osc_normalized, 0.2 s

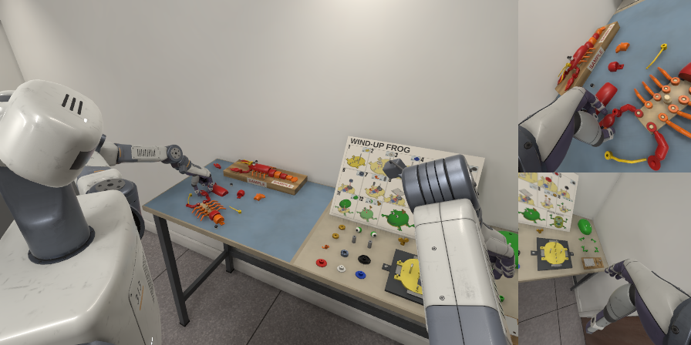R 633 -129 289, 0 0 -100, 100 0 0, 96, tips 15 -12 123, 21 106 124, 4 106 125, -13 107 122, -28 104 102. L 293 719 17, 0 0 -100, -98 -18 0, 16, tips 15 -25 125, 15 -69 126, 6 -43 72, -10 -40 63, -22 -40 56. Base. Camera 228 -386 685, 24 85 -48, 96 -29 -3

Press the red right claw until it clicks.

[0.000, 0.000, 0.000, 0.000, 0.000, 0.000, -1.00, 0.000, 0.000, 0.000, 0.000, 0.000, 0.000, 0.000, 0.000, 0.000, 0.000, 0.000, 0.000, 0.000, 0.000, 0.000, 0.000, 0.000, 0.035, 0.000, 0.000, 0.000, 0.67, 0.000, 0.000, 0.000, 0.000, 0.000, 0.000, 0.001, 0.002, 0.008, 0.000, 0.000, 0.000, -0.001, -0.002, 0.007, 0.000, 0.000, 0.000]
